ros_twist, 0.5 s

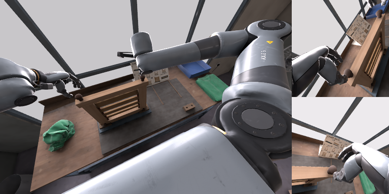R 539 -194 491, 0 0 -100, 87 -49 0, 44, tips 17 17 123, 26 77 124, 6 77 125, -13 40 67. L 537 175 492, 1 0 -100, -87 50 0, 44, tips 17 -17 123, 26 -77 125, 6 -77 124, -13 -40 67. Base. Head -24 55. Camera 116 -30 864, 52 -23 -82, -41 -91 0

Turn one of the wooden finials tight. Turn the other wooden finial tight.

right_twist: {linear: {x: -0.001, y: 0.001, z: -0.051}, angular: {x: 0.00, y: 0.00, z: 0.00}}
right_gripper: {position: 0.039}
right_thumb: {thumb_x: 0.000, thumb_y: 0.012, thumb_z: -0.001}
right_index: {index_x: 0.000, index_y: -0.004, index_z: 0.000}
right_middle: {middle_x: 0.000, middle_y: -0.007, middle_z: -0.001}
right_ring: {ring_x: 0.000, ring_y: 0.000, ring_z: 0.000}
left_twist: {linear: {x: 0.000, y: 0.003, z: -0.053}, angular: {x: 0.00, y: 0.00, z: 0.00}}
left_gripper: {position: 0.037}
left_thumb: {thumb_x: 0.000, thumb_y: -0.011, thumb_z: -0.001}
left_index: {index_x: 0.000, index_y: 0.007, index_z: -0.001}
left_middle: {middle_x: 0.000, middle_y: 0.008, middle_z: -0.001}
left_ring: {ring_x: 0.000, ring_y: 0.000, ring_z: -0.002}
cmd_vel: {linear: {x: 0.000, y: 0.000}, angular: {z: 0.000}}
head: {pan: 0.00, tilt: 0.00}
